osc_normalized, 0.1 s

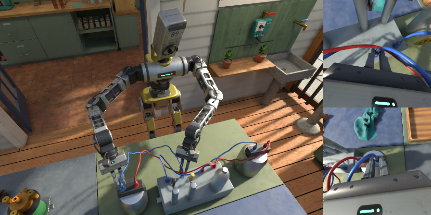R 660 -377 245, 64 11 -76, 17 -98 0, 14. L 643 -78 132, 53 -37 -76, -57 -82 1, 14. Base. Camera 999 -290 1016, -67 19 -72, 28 96 -1

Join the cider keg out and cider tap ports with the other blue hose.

[0.004, -0.005, -0.041, 0.007, 0.014, 0.000, 1.00, 0.000, 0.003, -0.042, 0.006, 0.018, -0.002, 1.00, 0.000, 0.000, 0.000]
